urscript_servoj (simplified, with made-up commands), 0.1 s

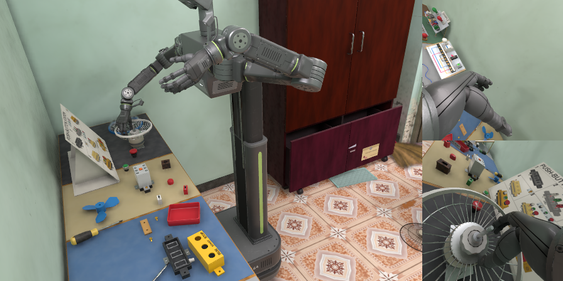R joints 8 70 -36 93 100 -38 -56, 415 -361 85, 0 1 -100, 63 78 0, 54, tips 12 3 104, 19 69 105, 5 71 104, -8 34 55, -18 33 50. L joints 93 124 -57 126 -72 52 -78, 354 435 616, 73 -65 -22, -57 -75 34, 81, tips 13 10 103, 18 -89 104, 3 -89 105, -11 -90 102, -24 -88 86. Torso joints 854. Base. Camera 581 1300 891, -31 -81 -49, -91 40 -9
right: servoj([0.1322, 1.2190, -0.6350, 1.6275, 1.7459, -0.6649, -0.9830])
right: rq_move(83)
right: set_thumb([0.012, 0.003, 0.104])
right: set_index([0.019, 0.069, 0.105])
right: set_middle([0.005, 0.071, 0.104])
right: set_ring([-0.008, 0.034, 0.055])
right: set_little([-0.018, 0.033, 0.050])
left: servoj([1.6312, 2.1642, -0.9889, 2.1918, -1.2485, 0.9120, -1.3680])
left: rq_move(0)
left: set_thumb([0.013, 0.010, 0.103])
left: set_index([0.018, -0.089, 0.104])
left: set_middle([0.003, -0.089, 0.105])
left: set_ring([-0.011, -0.090, 0.102])
left: set_little([-0.024, -0.088, 0.086])
set_torso([0.854])
set_base([0.000, 0.000, 0.0000])

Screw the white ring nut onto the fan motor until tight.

right: servoj([0.1243, 1.2178, -0.6413, 1.6589, 1.7365, -0.6726, -1.0031])
right: rq_move(74)
right: set_thumb([0.011, 0.004, 0.104])
right: set_index([0.020, 0.074, 0.105])
right: set_middle([0.005, 0.075, 0.106])
set_base([0.000, 0.000, -0.0001])
